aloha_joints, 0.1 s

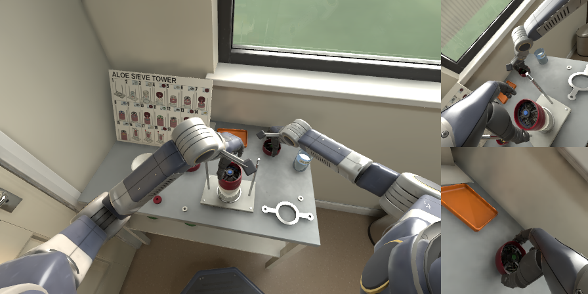R joints 50 60 -95 71 37 -46 43, 606 -272 30, 0 0 -100, 100 -8 0, 70, tips 15 5 125, 24 90 126, 6 91 125, -10 40 63, -21 40 58. L joints 7 45 -58 107 26 -93 28, 422 -62 201, 0 1 -100, -79 61 0, 82, tips 15 2 125, 24 -95 125, 7 -96 125, -10 -42 56, -22 -41 51. Torso joints 608. Base. Head -5 52. Camera 109 -8 683, 62 -5 -79, -9 -100 0
[0.120, 0.781, -1.010, 1.873, 0.452, -1.623, 0.489, 0.86, 0.015, 0.002, 0.125, 0.024, -0.095, 0.125, 0.007, -0.096, 0.125, -0.010, -0.042, 0.056, -0.022, -0.041, 0.051, 0.870, 1.041, -1.651, 1.243, 0.646, -0.810, 0.756, 0.73, 0.015, 0.005, 0.125, 0.024, 0.090, 0.126, 0.006, 0.091, 0.125, -0.010, 0.040, 0.063, -0.021, 0.040, 0.058, 0.608, 0.000, 0.000, 0.000, -0.089, 0.900]

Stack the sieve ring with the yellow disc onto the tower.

[0.160, 0.831, -0.945, 1.891, 0.527, -1.678, 0.443, 0.95, 0.015, 0.006, 0.125, 0.024, -0.100, 0.125, 0.007, -0.101, 0.125, -0.010, -0.040, 0.064, -0.021, -0.039, 0.057, 0.881, 1.060, -1.638, 1.291, 0.654, -0.854, 0.761, 0.58, 0.015, 0.016, 0.124, 0.024, 0.084, 0.126, 0.006, 0.084, 0.124, -0.010, 0.040, 0.061, -0.020, 0.040, 0.055, 0.608, 0.000, 0.000, 0.000, -0.089, 0.900]
